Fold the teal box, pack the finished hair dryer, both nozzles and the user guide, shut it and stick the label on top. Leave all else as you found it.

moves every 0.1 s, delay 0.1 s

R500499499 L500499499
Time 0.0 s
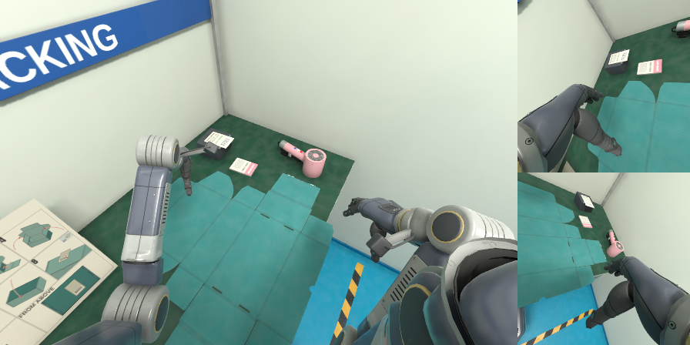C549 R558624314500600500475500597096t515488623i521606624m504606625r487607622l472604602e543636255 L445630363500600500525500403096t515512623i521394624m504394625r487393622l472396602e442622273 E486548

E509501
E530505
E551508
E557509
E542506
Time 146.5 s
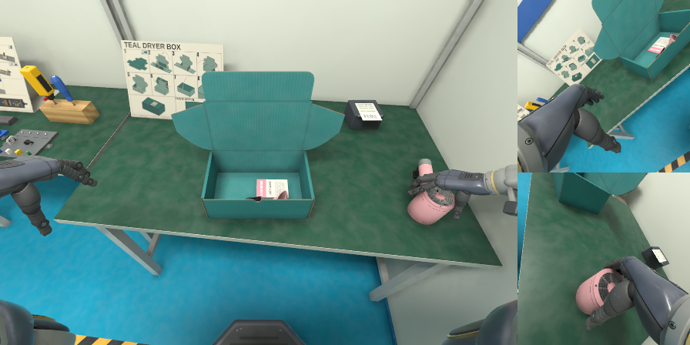C551 R624641340500600500429500570096t516486622i521606624m504606625r487607621l472604602e612601256 L407593309500600501474501403095t515508624i521398626m504398626r487399621l472399604e380595231 E500550

hold
R499500499t500503501i500492501m500494500r500494500l500496502
hold
Rt499502501i500493501m500494501r500494500l500496502
Rt499500500i500495500m500494500r500494500l500495503
Ri500495500m500495500r500494500l500494502
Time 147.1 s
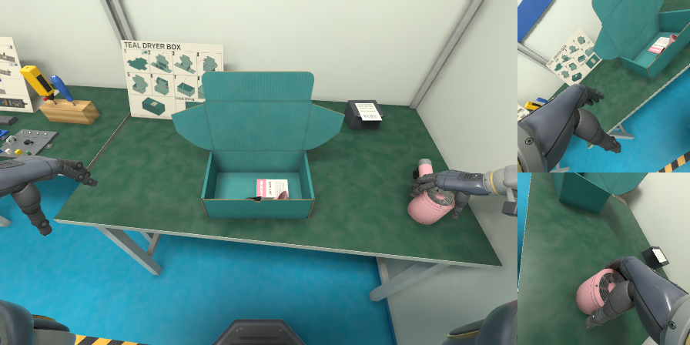C551 R623641340500600500429500570094t515487623i521595625m504597625r487598621l473595607e612601256 L407593309500600501474501403095t515508624i521398626m504398626r487399621l472399604e380595231 E500550

Rt500501500i500495500m500495500r500494500
Ri500495500m500495500r500494500l500497501
Ri500495500m500495500r500494500l500491501
Ri500495500m500499500r500494500
Rt500517503i500495500m500497500l500500501
Rt501532504i499488501m500494500
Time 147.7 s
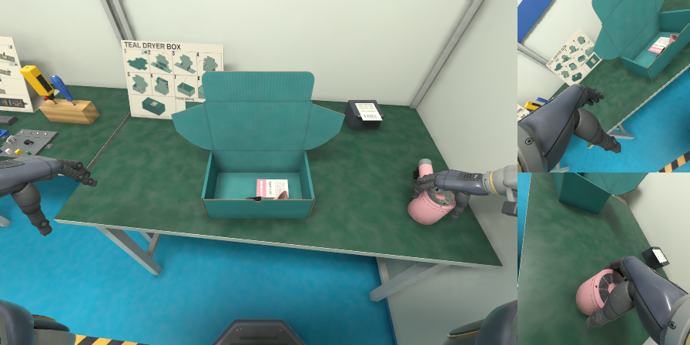C551 R623641340500600500429500570088t515488623i521590625m504593625r487589621l473584609e612601256 L407593309500600501474500403095t515508624i521398626m504398626r487399621l472399604e380595231 E500550

Rt502541502i499482500m500490500r500494500
R500499500t501534501i499480499m500488499r500492500
R499498500t500531499i499478499m501486499r501492500l500499500
R499493500t499531499i499477499l500501499
R499483499r501492500
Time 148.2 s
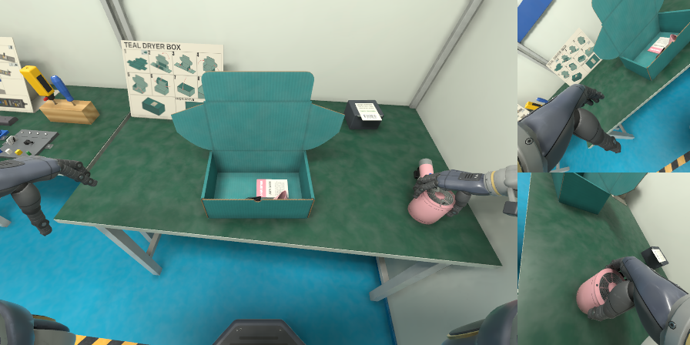C551 R623641340500600500429500570075t517501625i521590626m504593626r487590621l473587610e612601256 L407593309500600501474500403095t515508624i521398626m504398626r487399621l472399604e380595231 E500550

R500470499t498531499m501486498e508487500 L499499498
R500460499e510482501
R499463499
R498480499t496531499r501492500l500503499
hold
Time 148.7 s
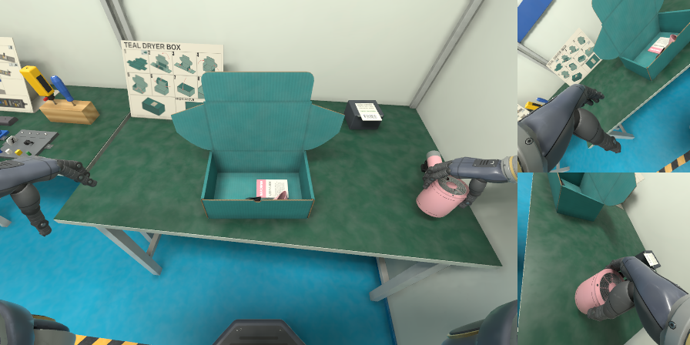C551 R623627340500600499429500570075t517501625i521590626m504593626r487589622l473587610e615595257 L407593309500600501474501403095t515508624i521398626m504398626r487399621l472399604e380595231 E500550

Rt495530499
R500497499
hold
R500496499502500499500
R499496499
